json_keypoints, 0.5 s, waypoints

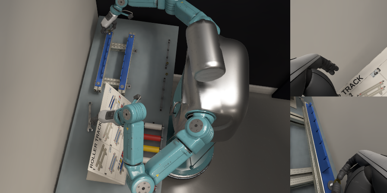R 560 -408 876, 0 0 -100, 76 65 0, 2, tips 18 34 106, 18 58 107, 7 45 63. L 419 236 1142, 0 0 -100, -100 0 0, 96, tips 15 12 123, 21 -106 124, 4 -106 125. Base. Camera 262 657 2365, 2 -42 -91, -99 -14 4
{"right": {"points": [560.5, -407.7, 995.8, 551.8, -414.9, 875.8, 568.7, -400.5, 875.7], "thumb": [17.7, 34.0, 106.3], "index": [18.4, 57.9, 107.5], "middle": [6.6, 44.5, 62.7]}, "left": {"points": [419.5, 236.3, 1262.0, 361.4, 236.2, 1142.1, 477.4, 236.3, 1142.0], "thumb": [15.2, 12.0, 123.1], "index": [21.2, -105.7, 124.2], "middle": [4.1, -106.2, 125.3]}, "base": [0.0, 0.0, 0.000]}

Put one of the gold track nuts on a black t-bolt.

{"right": {"points": [560.2, -407.5, 988.2, 552.5, -414.0, 868.2, 567.8, -401.0, 868.2], "thumb": [17.8, 38.8, 103.6], "index": [19.3, 52.1, 104.5], "middle": [6.6, 44.6, 62.6]}, "left": {"points": [419.3, 235.9, 1262.2, 361.2, 235.9, 1142.2, 477.2, 236.0, 1142.2]}, "base": [-0.2, -0.2, 0.000]}
